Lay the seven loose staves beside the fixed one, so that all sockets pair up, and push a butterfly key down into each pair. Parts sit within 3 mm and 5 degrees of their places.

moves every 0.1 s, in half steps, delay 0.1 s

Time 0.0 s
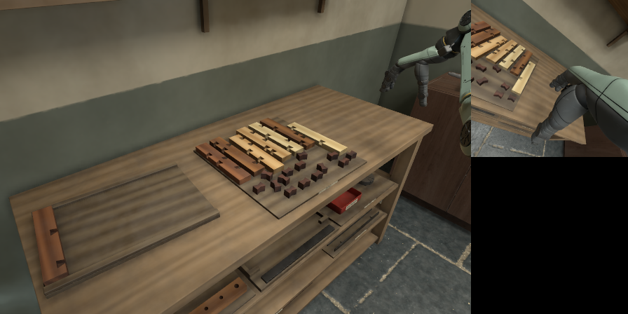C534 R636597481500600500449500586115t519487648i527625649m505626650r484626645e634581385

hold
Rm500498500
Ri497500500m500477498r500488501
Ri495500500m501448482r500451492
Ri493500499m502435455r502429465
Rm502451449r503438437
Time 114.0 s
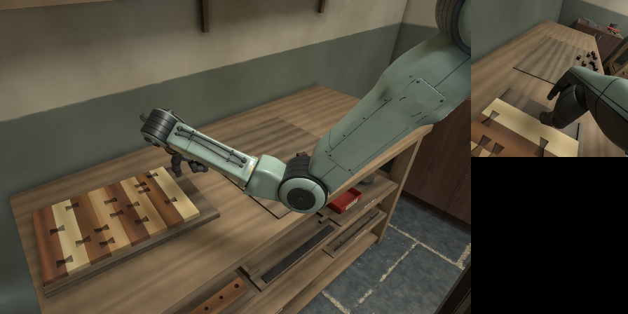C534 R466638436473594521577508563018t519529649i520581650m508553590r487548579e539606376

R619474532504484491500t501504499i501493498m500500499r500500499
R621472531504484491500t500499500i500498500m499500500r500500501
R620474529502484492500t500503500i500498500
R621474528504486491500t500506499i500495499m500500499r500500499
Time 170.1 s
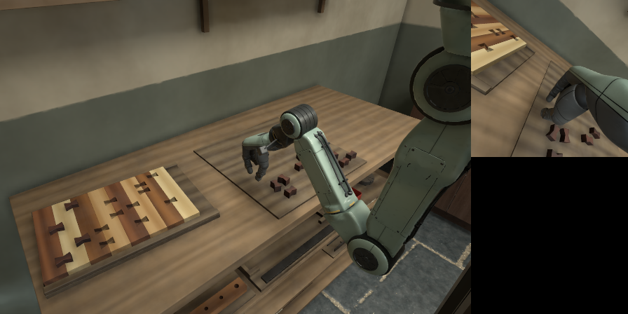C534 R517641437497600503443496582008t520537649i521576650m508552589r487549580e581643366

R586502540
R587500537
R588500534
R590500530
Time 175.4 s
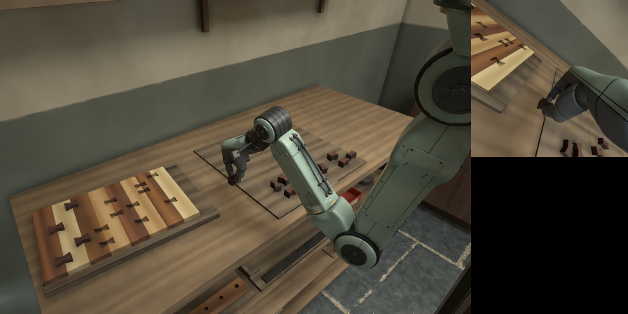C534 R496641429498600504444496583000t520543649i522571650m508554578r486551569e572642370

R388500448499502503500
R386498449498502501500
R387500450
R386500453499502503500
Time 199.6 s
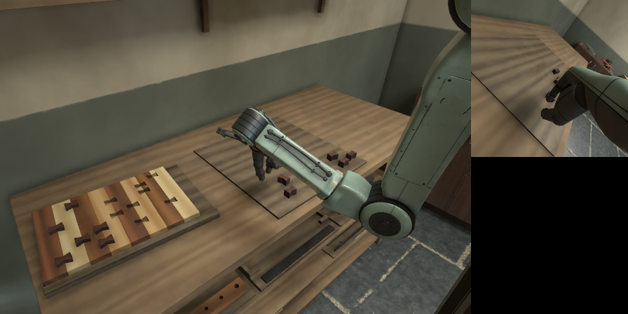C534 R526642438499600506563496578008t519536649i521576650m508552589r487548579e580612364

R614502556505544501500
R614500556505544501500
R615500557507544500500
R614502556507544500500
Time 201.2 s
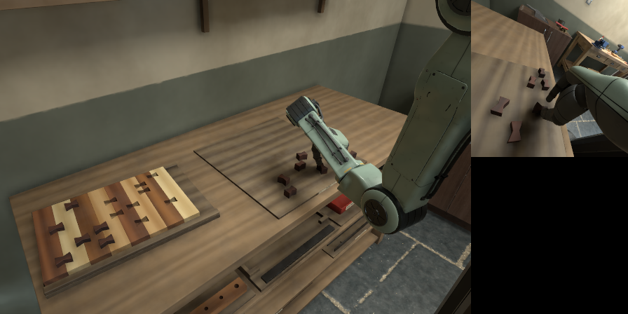C534 R576648462502599515597494522008t519536649i521576650m508552589r487548579e583612367

R494524510501506502500
R495526508
R498522501498502501500
R499514498
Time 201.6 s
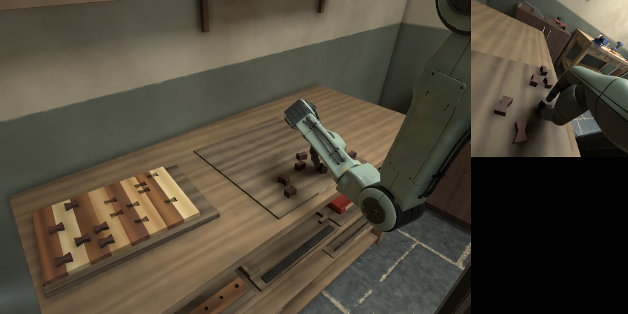C534 R575652464502599515598495519008t519536649i521576650m508552589r487548579e582612369

R500508500500500500500t500502500i500498500
Rt500505500i500495500
hold
Rt500504500i501494500
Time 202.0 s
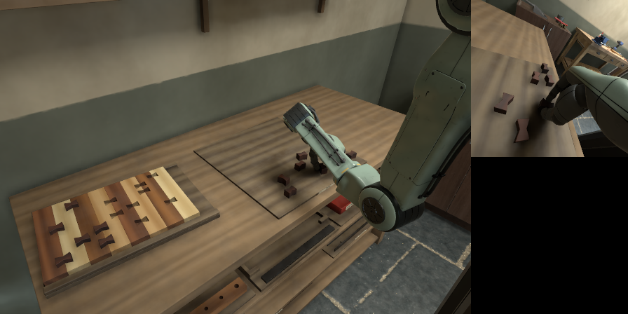C534 R575655464502599514598495519006t519538649i521574650m508552589r487548579e582612369

Rt500504500i501494500
Rt500502499i500497499
Rt501505498i501495498m500500497r500501497
Rm500500496r500500496
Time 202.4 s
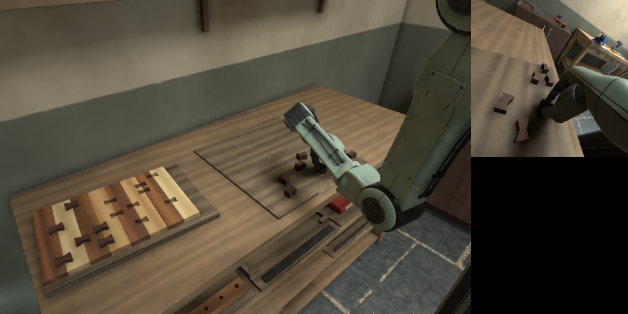C534 R575655464502599514598495519001t519541649i521570651m508552589r487548579e582612369

R500498500t501507498i501493498
R500486500m500500496r500500497
R500472500m500500496r500500497
R497450499m500500496r500500497
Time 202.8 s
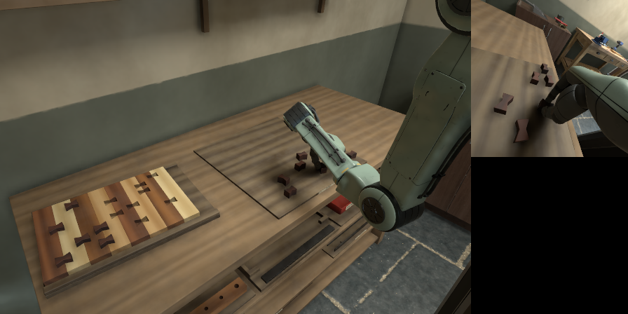C534 R575653464502599514598495519000t519541648i521569650m508552585r487548575e582612369

R486436496500496500500t501507498m500500496r500500497
R445450486500482500500r500501497
R403470474500468500500m500501497
R383488467500462500500
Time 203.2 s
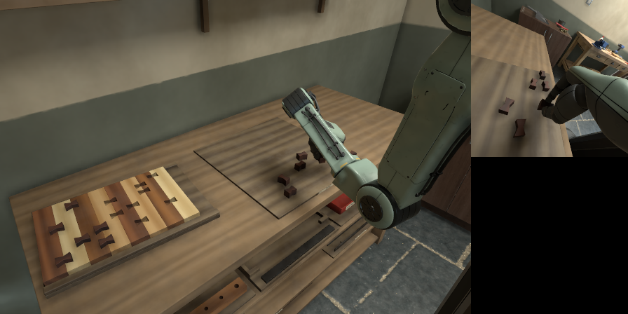C534 R570642462501599515597496525000t520541648i521569650m508552580r487549571e581612370

R378498467500460500500r500502499
R377500468498458501500
R377500468498458501500
R377502468499460503500
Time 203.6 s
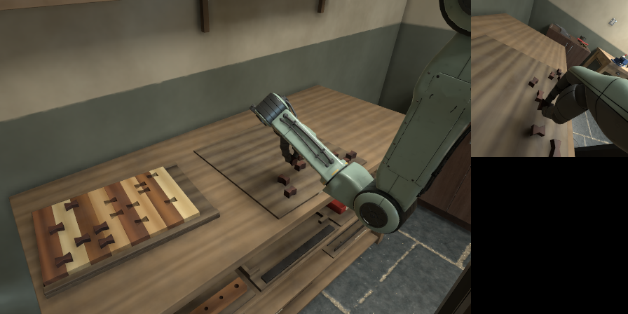C534 R543640455497599515585494552001t520541648i521569650m508553578r487551570e578612368

R376502467499460503500
R376500467499458503500
R377500468499458503500
R377502468498458501500
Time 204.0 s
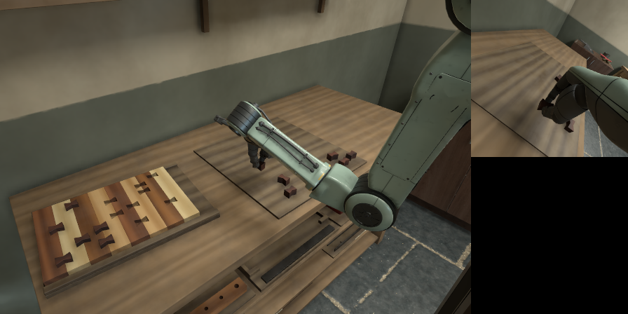C534 R516640448493599513565494576001t520541648i521569650m508553578r487551570e572611370

R376500467498458501500
R376500467499460503500
R377500468499460503500
R375500469499458503500
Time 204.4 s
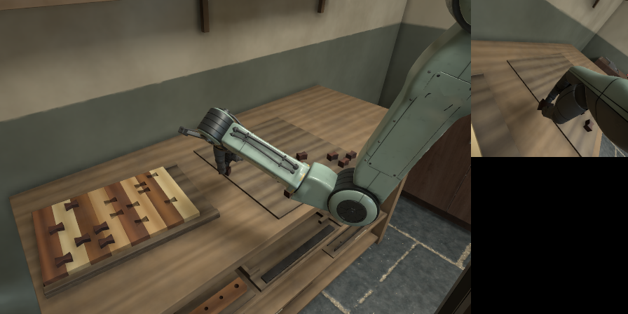C534 R488640441490599510539494592001t520541648i521569650m508553578r487551570e562609371

R374500468499458503500
R376500467499458503500
R377500468499458503500
R377500468499458503500
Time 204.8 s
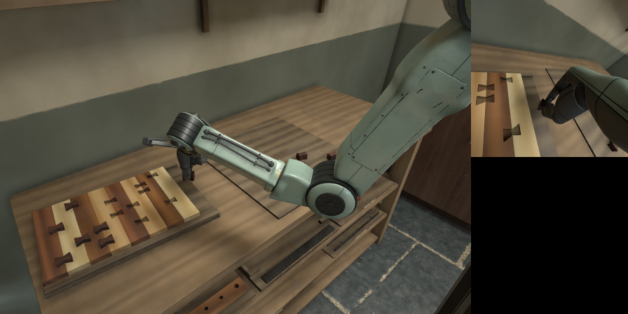C534 R461640433487599506508495600001t520541648i521569650m508553578r487551570e549605373

R376500467499460503500
R376500467499460503500
R375500469499458503500
R379500469499460503500
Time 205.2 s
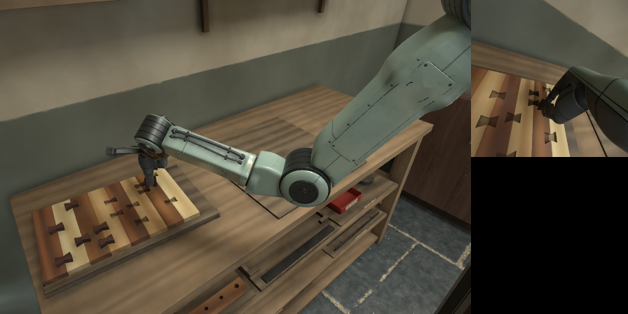C534 R433640426486599502478495597001t520541648i521569650m508553578r487551570e535597374

R388500471499464503500
R423508480499474503500
R462518490499486503500
R481522495499492503500
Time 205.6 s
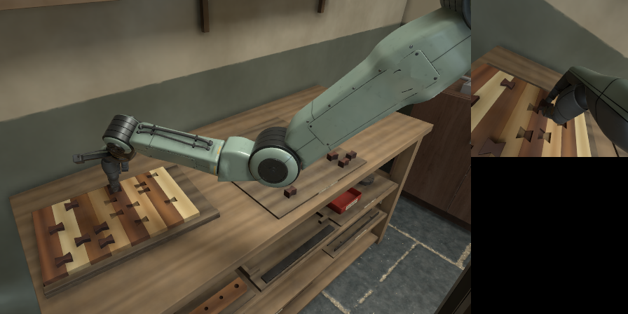C534 R410641420487599498453495588001t520541648i521569650m508553578r487551570e520586376

R486516496
R492510498499498503500
R495508499
R497504499
